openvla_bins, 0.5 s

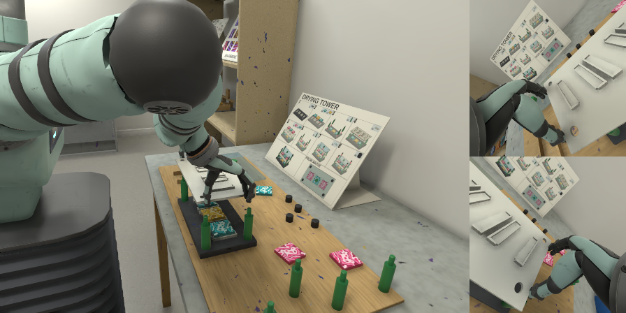R -16 91 629, -3 93 37, 96 -8 27, 77, tips 11 -3 104, 20 86 105, 6 86 105. L -110 -2 856, -4 92 38, -90 14 -42, 75, tips 9 2 103, 19 -86 105, 6 -85 105. Base. Camera 450, 3 -93 -37

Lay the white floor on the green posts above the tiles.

135 147 115 128 128 128 236 127 128 128 128 128 128 128 128 128 136 148 116 128 128 128 236 128 128 128 128 129 128 128 128 128 128 128 128
